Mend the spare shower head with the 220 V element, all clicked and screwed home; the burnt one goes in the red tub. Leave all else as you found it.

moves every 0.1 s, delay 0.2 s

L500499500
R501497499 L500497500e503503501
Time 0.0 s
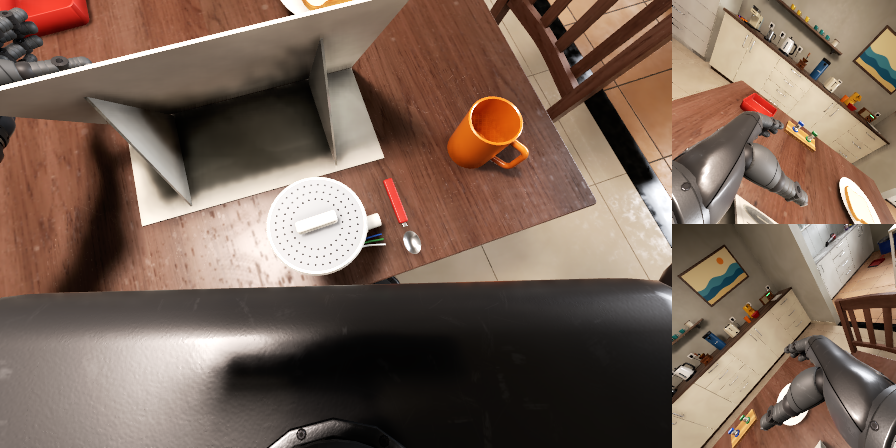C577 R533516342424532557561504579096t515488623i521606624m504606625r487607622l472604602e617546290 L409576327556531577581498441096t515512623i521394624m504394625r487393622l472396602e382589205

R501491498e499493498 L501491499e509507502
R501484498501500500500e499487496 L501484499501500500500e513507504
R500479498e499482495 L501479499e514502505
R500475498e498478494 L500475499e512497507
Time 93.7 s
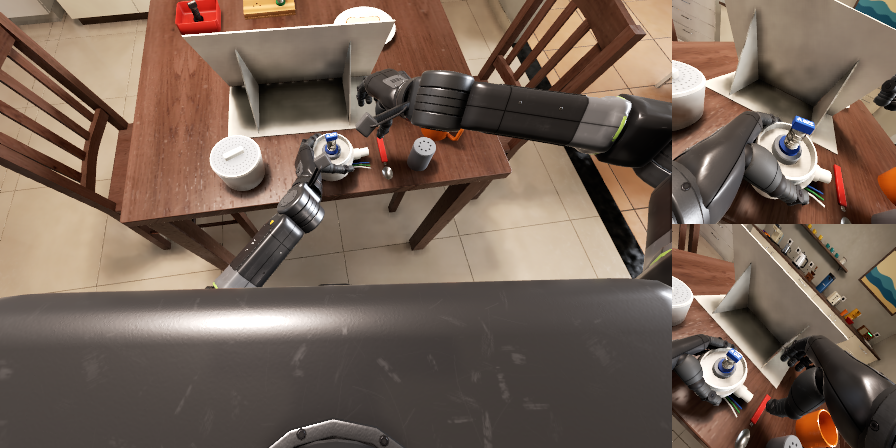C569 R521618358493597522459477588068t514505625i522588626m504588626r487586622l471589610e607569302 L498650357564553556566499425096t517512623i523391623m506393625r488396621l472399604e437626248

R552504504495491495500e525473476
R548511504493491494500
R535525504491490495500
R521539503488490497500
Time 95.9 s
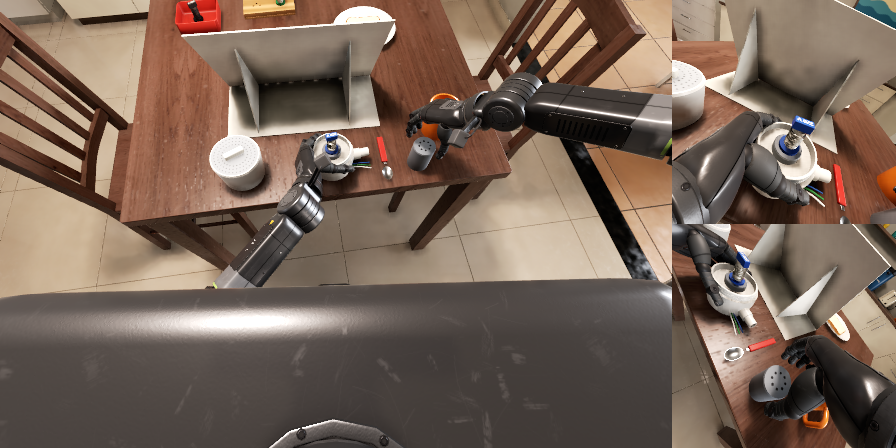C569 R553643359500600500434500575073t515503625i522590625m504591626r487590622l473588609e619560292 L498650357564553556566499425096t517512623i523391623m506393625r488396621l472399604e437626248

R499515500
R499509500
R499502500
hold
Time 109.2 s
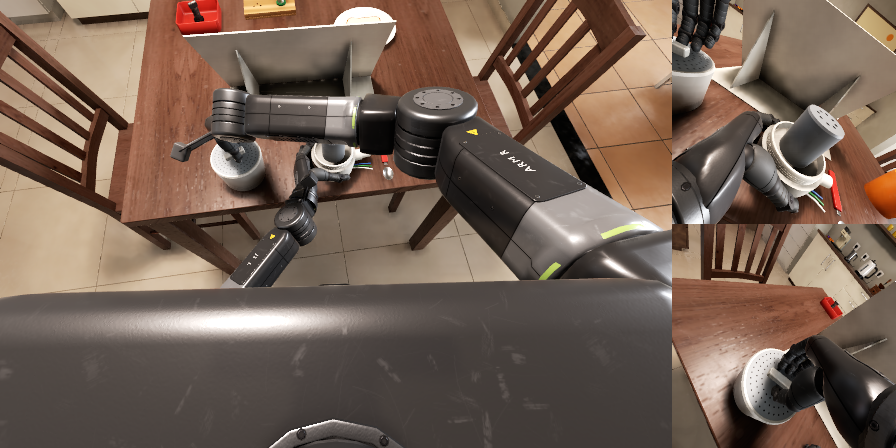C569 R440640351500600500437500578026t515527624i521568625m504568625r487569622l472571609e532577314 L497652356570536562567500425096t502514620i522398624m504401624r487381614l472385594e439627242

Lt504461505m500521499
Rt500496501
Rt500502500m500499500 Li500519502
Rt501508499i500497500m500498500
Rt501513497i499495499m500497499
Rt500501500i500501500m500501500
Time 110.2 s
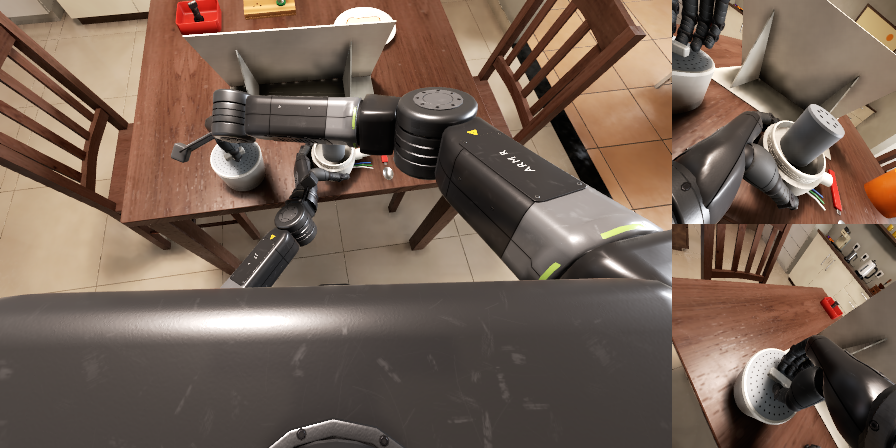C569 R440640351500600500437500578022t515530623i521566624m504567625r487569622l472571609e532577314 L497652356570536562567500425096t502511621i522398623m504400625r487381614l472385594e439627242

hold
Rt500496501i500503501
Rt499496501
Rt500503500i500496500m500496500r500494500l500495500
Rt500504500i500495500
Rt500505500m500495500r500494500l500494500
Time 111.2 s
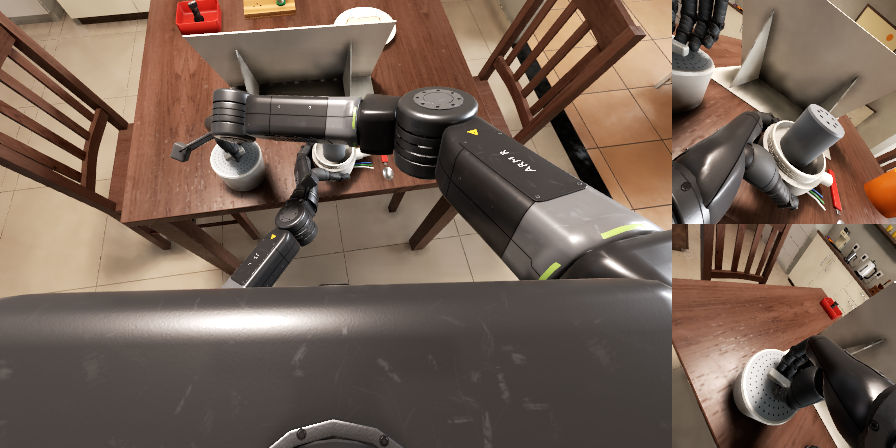C569 R440640351500600500437500578019t515530625i521565626m504563625r487562622l472564610e532577314 L497652356570536562567500425096t502511621i522398623m504400625r487381614l472385594e440627242

Rt499500500i500492499m500495500r500494500l500494500
Rt500504499i500497499m500499499r500499500l500497500
Rt501513495i499494497m500498498r500498499
Rt502523492i499491496m500497498r500498499
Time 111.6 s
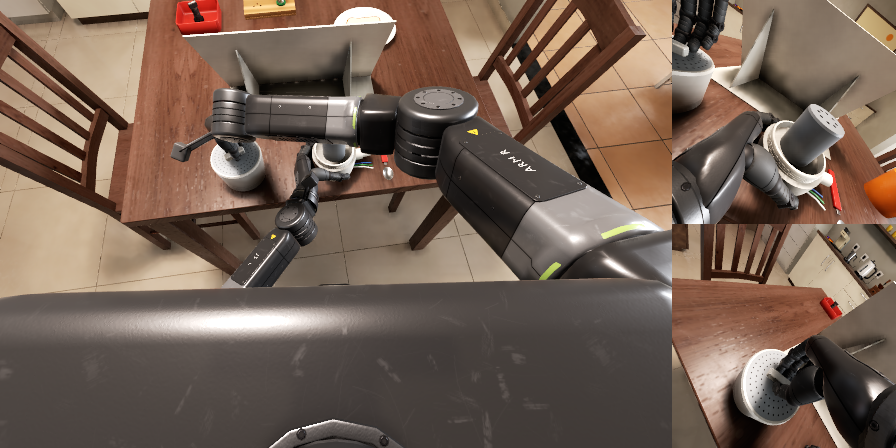C569 R440640351500600500437500578011t515533625i521559626m504558626r487556622l472557610e532577314 L497652356570536562567500425096t502511621i522398623m504400625r487381614l472385594e440627242

Rt502525491i499489496m500495498r501497499
R501497500t502523491
R501491500i500488496r501496499
R500479500500501500500i500487495
R500465500500502500500t501521492
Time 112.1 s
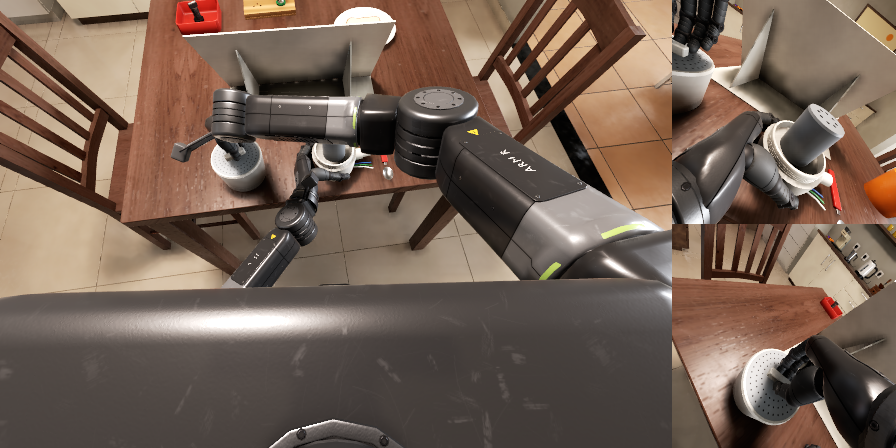C569 R441640351500600500437500578009t516535624i520560626m504558625r488555622l472556610e532577314 L497652356570536562567500425096t502511621i522398623m504400625r487381614l472385594e439627242

R501454500500503500500
R502448500500504500500
R506446500500504500500
R513448500500504500500e512468512
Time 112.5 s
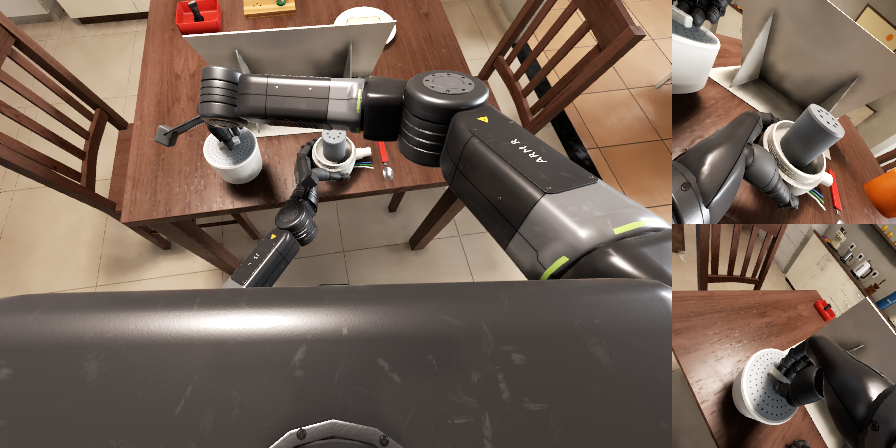C569 R441627351500600500440500580009t516535624i521560626m504558625r488555622l472556610e533572316 L497652356570536562567500425096t502511621i522398623m504400625r487381614l472385594e440627242

R525454502500505500500e522464514
R538465503500505500500e533473512
R548478504500505500500
R552489504500504500500t500521492r500496498
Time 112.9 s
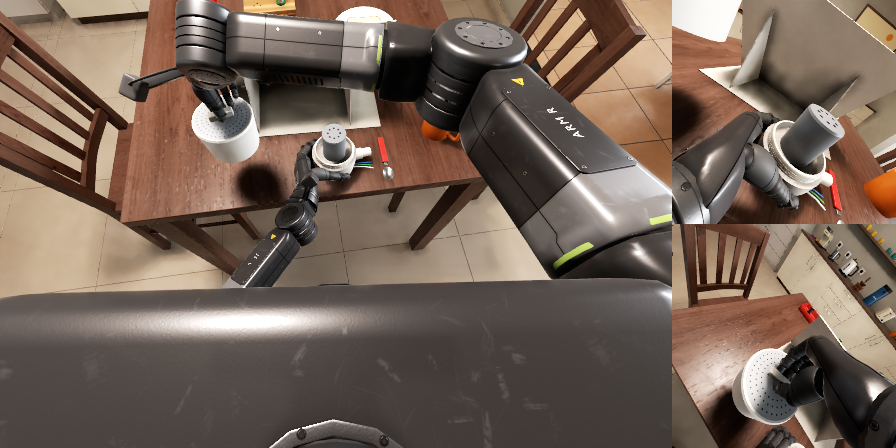C569 R446606352500600500445500583009t516535624i521560626m504558625r488555622l472556610e539559321 L497652356570536562567500425096t502511621i522398623m504400625r487381614l472385594e440627242

R555496505499504500500
R554499505499503500500
R554500505500503499500
R554500505500504499500
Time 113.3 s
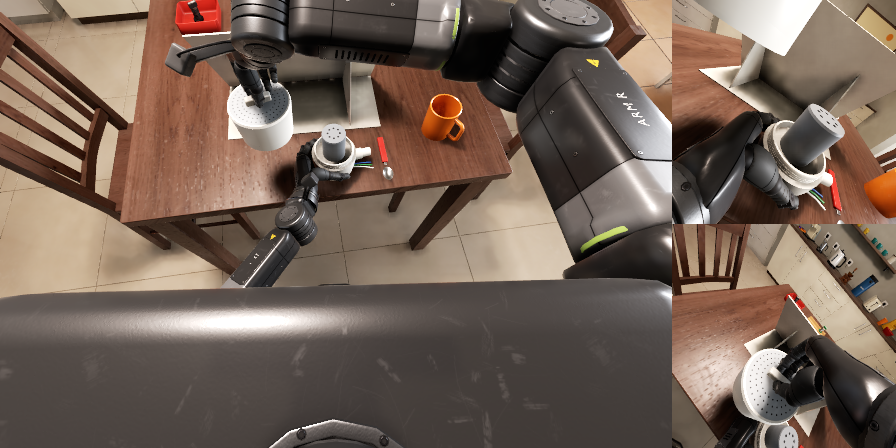C569 R466600354499600500451499587009t516535624i521560626m504558625r487554622l472556610e558557324 L497652356570536562567500425096t502511621i522398623m504400625r487381614l472385594e439627242

R552504504499504500500
R547513504499504500500
R535523503500504499500t499521492
R518531501500503499500
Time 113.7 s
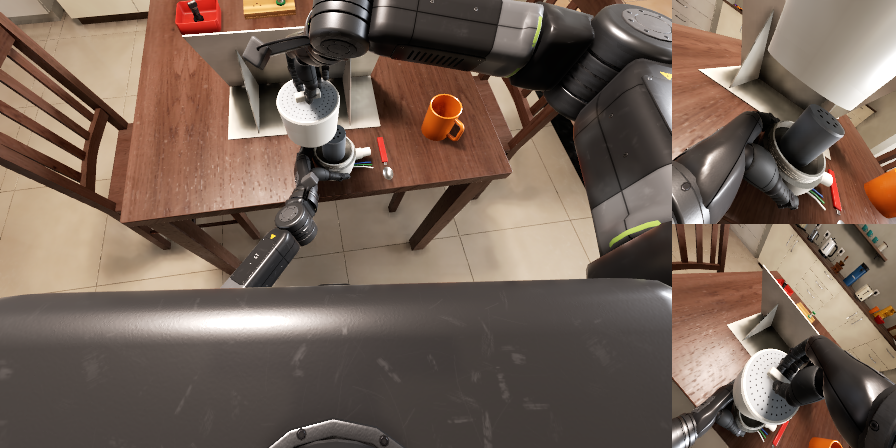C569 R489601356500600500455500589009t516535624i521560626m504558625r487554622l472556610e578558320 L497652356570536562567500425096t502511621i522398623m504400625r487381614l472385594e439627242

R504531499500502500500
R499527499
R499518499
R500508499
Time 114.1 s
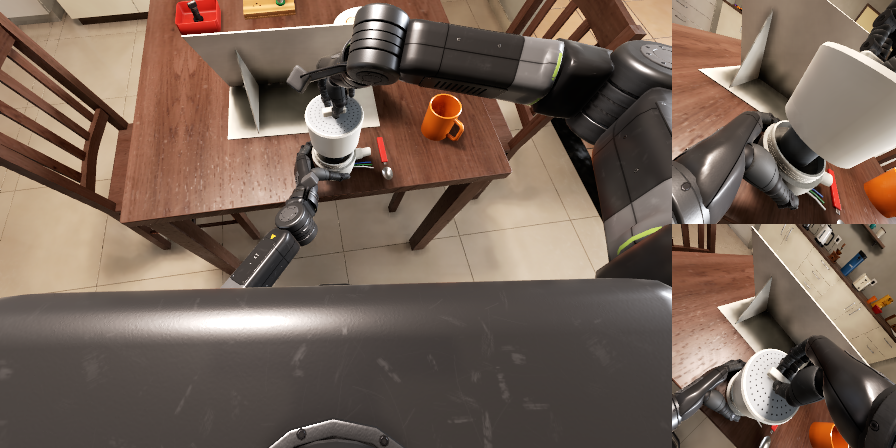C569 R498613357500600500459500591009t516535624i521560625m504558625r487554622l472556610e586565316 L497652356570536562567500425096t502511621i522398623m504400625r487381614l472385594e439627242

hold
hold
hold
hold
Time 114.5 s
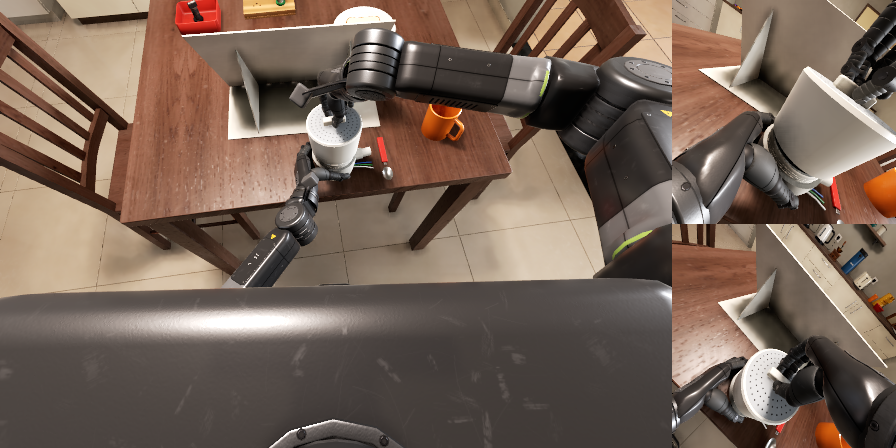C569 R498618357500600500460500592009t516535624i521560625m504558625r487554622l472556610e586568315 L497652356570536562567500425096t502511621i522398623m504400625r487381614l472385594e439627242

hold
R498498499t498521492r501496498
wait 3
R500503500501500500500 L499500500
R500508500e500502499 L499501500
R500510500501500500500e500503499
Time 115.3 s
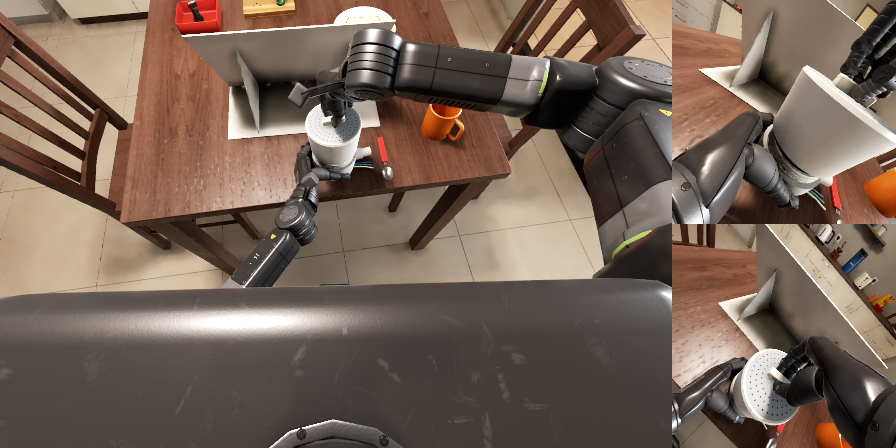C569 R498618357500600500460500592009t516535624i521559625m504558625r487554622l472556610e585568315 L497652356570536562567500425096t502511621i522398623m504400625r487381614l472385594e439627242

R499508500e500503499
R499508500
R500506500
R500503500
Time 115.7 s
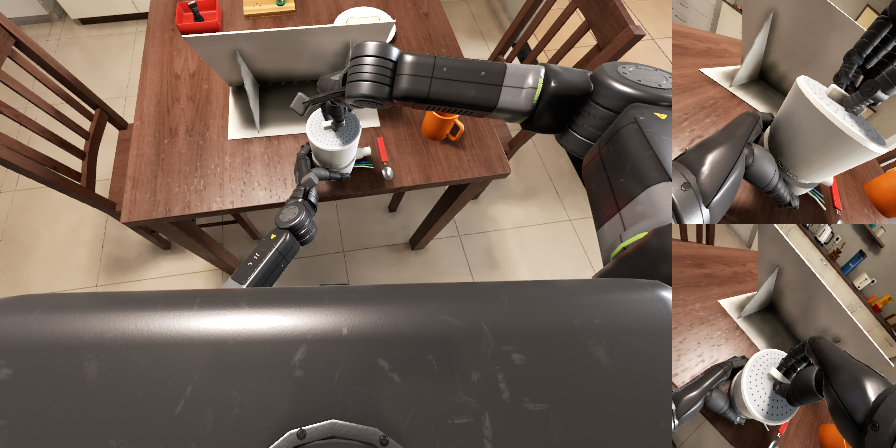C569 R498621357500600501460499592009t516535624i521559625m504558625r487554622l472556610e585569315 L497652356570536562567500425096t503511621i522398623m504400625r487381614l472385594e439627242

R500501500
L500500499
hold
Rt498516494i499490497m500496498r501497499
Rt499505498i500497499m500499499r500499500
R500499500t500499500i500501500m500501500r500501500
R500496500t500499500i500502500m500502500r500501500l500502500
R500492499501500500500t500499500i500502500m500502500r500502500l500503500
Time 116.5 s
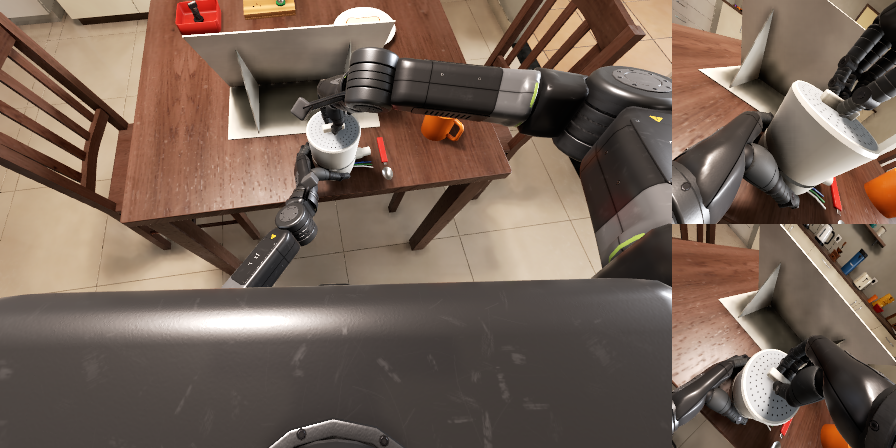C568 R498623357500600501460499591009t515534624i521559626m504557625r487555622l472556610e585570315 L497653356570536562567500425096t504511621i522397623m505399625r487381614l472385594e439627242

R502492495507500503500t500498500i500502500m500503500r500503500l500504500
R504494491513500506500t500495500i500505500m500506500r500507500l500507500
R506497487516500507500t500490500i500510500m500511500r500512500l500514500
R505497487517500508500t500490500i500510500m500511500l500513500
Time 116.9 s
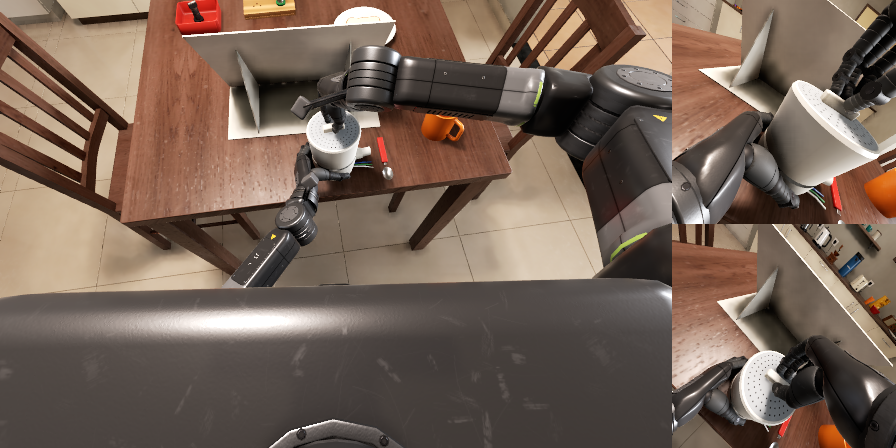C569 R498621357498600505460494591014t516532624i521562626m504560625r487557622l472558610e587570314 L497653356570536562567500425096t504511621i522397623m505399625r487381614l472385594e439627242

R505497487517500508500i500506500r500510500l501509500
R504498488515500507500r500506500l500505499e515516483
R503504492510500504500e508511489
R499509496
